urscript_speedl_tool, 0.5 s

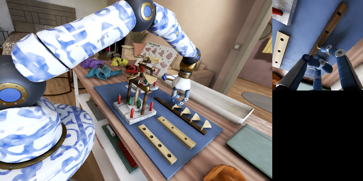R 260 336 561, -1 100 1, 81 0 59, 28, tips 0 28 102, 16 9 147, -17 10 147. Base. Camera 408, 7 47 88, 99 -14 0

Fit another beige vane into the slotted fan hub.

speedl(in_tool([0.001, 0.001, 0.026, 0.00, -0.02, 0.00]), a=5)
rq_move(204)
set_thumb([0.000, 0.000, 0.000])
set_index([0.000, 0.000, 0.000])
set_middle([0.000, 0.000, 0.000])
set_base([0.000, 0.000, 0.000])
